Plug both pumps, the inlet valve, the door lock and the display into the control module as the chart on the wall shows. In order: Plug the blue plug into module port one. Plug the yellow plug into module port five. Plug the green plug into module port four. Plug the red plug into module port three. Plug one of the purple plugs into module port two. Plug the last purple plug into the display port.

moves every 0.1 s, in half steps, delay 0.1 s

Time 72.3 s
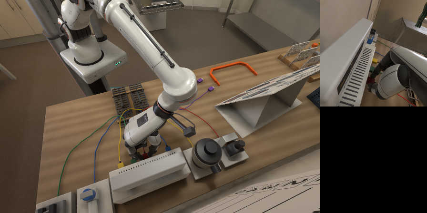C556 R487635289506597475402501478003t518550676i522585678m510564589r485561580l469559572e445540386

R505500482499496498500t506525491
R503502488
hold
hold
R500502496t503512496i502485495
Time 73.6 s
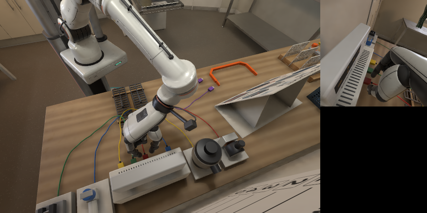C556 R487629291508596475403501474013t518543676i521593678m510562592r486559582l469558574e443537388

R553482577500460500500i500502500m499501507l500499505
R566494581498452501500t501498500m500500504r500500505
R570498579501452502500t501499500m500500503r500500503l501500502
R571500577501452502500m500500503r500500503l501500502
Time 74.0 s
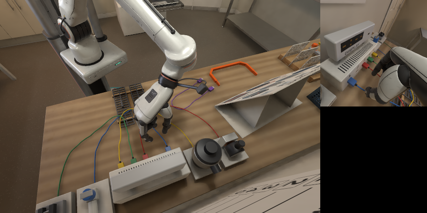C556 R500626308515596477416500446022t520536676i521598678m509562599r486558590l469556581e440526400

R570500575502450499500m500500503r500500503l501500502
R571500577501448497500m500500503r500499502l500500502
R571500577501450497500m500500503
R571500577502450499500m499500503
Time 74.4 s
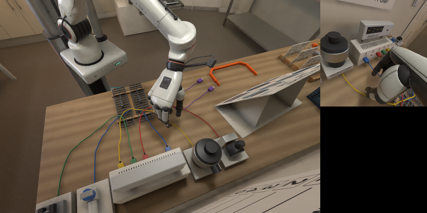C556 R516627325521596484441500419022t521536676i521598678m509562603r486557593l469556584e438521410

R573500576502450499500
R572500574501450497500l501499501
R572500574501450497500
R572500574502450499500
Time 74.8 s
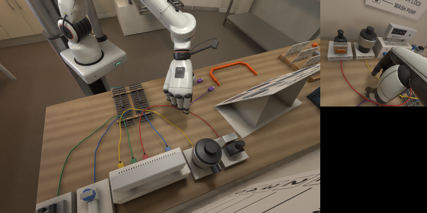C556 R533627342525597493475499403022t521536676i521598678m509562605r486557594l470555585e437518416

R574498573502450499500
R574498573501450497500
R574498573501450497500
R574500573503450496500
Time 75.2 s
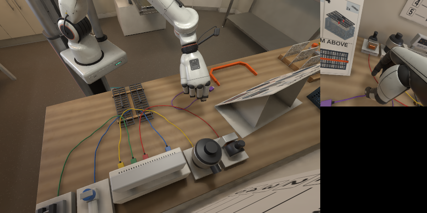C556 R549628359524597502513499401022t521536676i521598678m509562605r486557594l470555585e438518420

R573504571503448496500
R564520562501450497500
R554534551501452497500i501500500
R536544533503460496500
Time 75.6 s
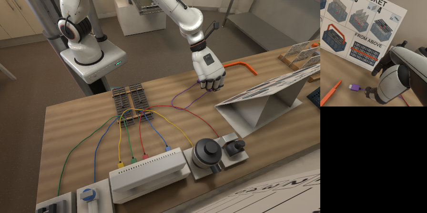C556 R564631375521597511549500413022t521536676i521598678m509562605r486557594l470555585e442521421

R520542519503470496500
R511530508503482496500
R505518502503490496500i499499500
R501506497501496497500
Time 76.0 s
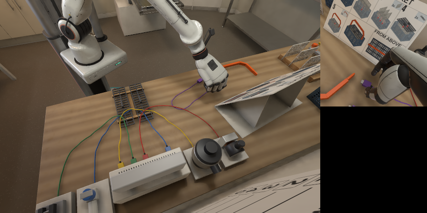C556 R569640380519597517566500425022t521536676i522598678m508562605r486557594l470555585e448525418

hold
hold
hold
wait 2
R495498498
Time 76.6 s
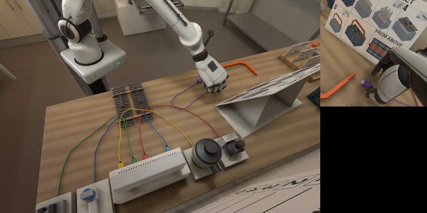C556 R569641379519597517566500425022t521536676i522598678m508562605r486557594l470555585e448525418

hold
R497498499
hold
hold
R495502504
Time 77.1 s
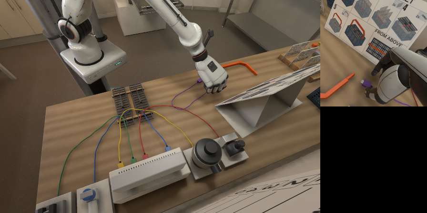C556 R569641379519597517566500425022t521536676i522598678m508562605r486557594l470555585e448525418

R495506507
R495512507501500497500
R496514506
R496514502
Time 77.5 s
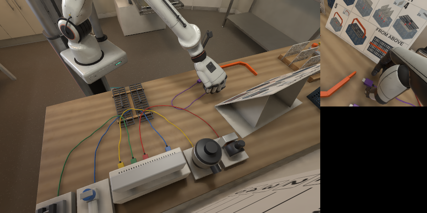C556 R569643380520596517566500425022t521536676i522598678m508562605r486557594l470555585e448525418

R498508501
R497504499
R497502499
hold
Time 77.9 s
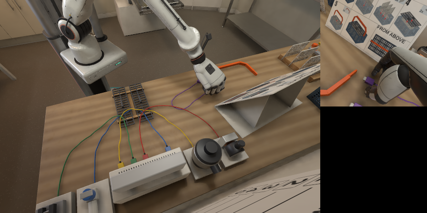C556 R569645381520596517566500425022t521536676i522598678m508562605r486557594l470555585e449526418

hold
hold
R496496502
hold
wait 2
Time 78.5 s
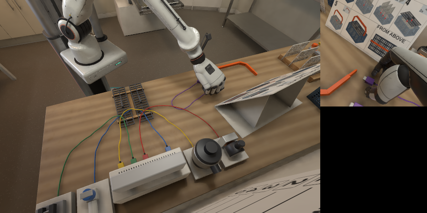C556 R569645381520596517566500425022t521536676i522598678m508562605r486557594l470555585e449526418

Rt500505500i499494500
hold
Ri500494500
Rt500504500i501493500
Rt500504500i501493500
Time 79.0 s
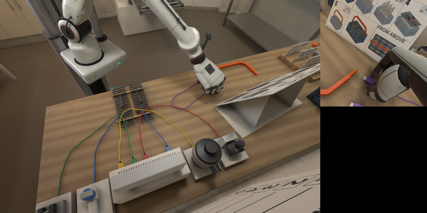C556 R569645381520596517566500425014t521541676i522591679m508562605r486557594l470555585e449526418

Rt500504500i501493499m499500500
Rt500504500i501493499
Rt500504500
Rt500503499
